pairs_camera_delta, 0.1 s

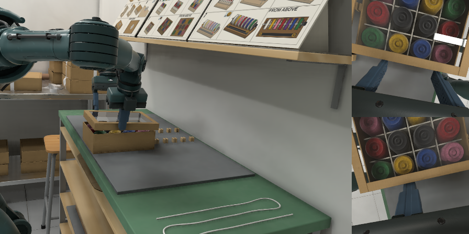R -166 25 1018, -22 85 48, 89 -2 45, 0. L -240 -24 1185, 3 100 -4, -89 1 -46, 80. Base. Camera 369, 9 -97 -22

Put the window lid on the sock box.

R: position x=-9 y=-4 z=+6 rotation rx=+5.2 ry=-0.2 rz=+0.4 grip=+1 | L: position x=+3 y=-1 z=-22 rotation rx=-0.5 ry=+0.0 rz=-2.5 grip=-1 | base forward=+0 left=+0 turn_left=+0.0
